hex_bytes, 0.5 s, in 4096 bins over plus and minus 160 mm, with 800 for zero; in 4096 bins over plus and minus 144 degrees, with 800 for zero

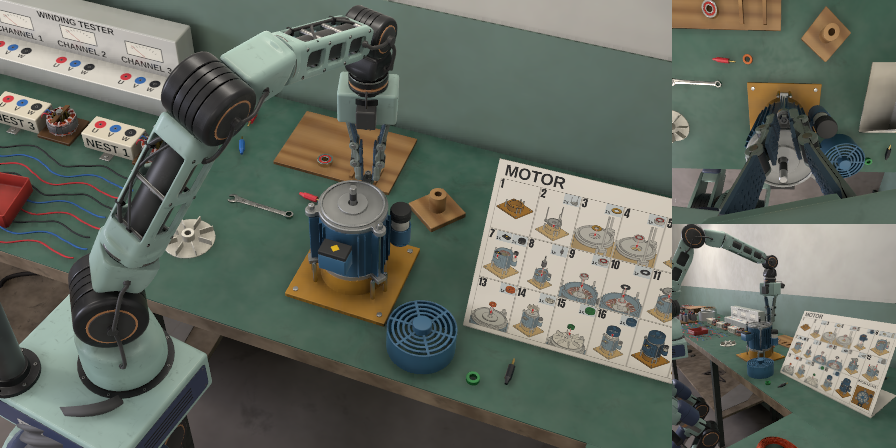R 31 1153 1223, 0 100 0, 99 0 -11, 16. Camera 1358, -2 73 69, 100 2 0

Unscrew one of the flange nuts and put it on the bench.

804807806801801B89E23
